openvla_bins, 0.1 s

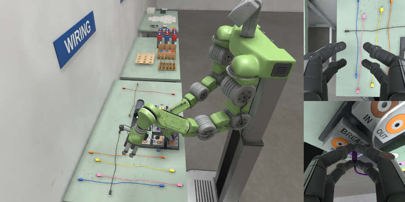R 131 250 1464, 34 56 76, -64 -45 62, 0, tips 18 -7 145, 18 5 145, -18 8 146, -18 -8 146. L -114 236 1037, -41 72 56, 8 -59 81, 29, tips 18 23 147, 18 -23 147, -18 -23 147, -18 23 147. Base. Camera 1925, 0 -81 -59

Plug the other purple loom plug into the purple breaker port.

128 126 127 128 128 128 25 128 128 128 128 128 128 128 129 128 128 127 127 128 128 128 128 128 128 60 128 128 128 128 128 128 128 128 128 128 128 128 128 128 128
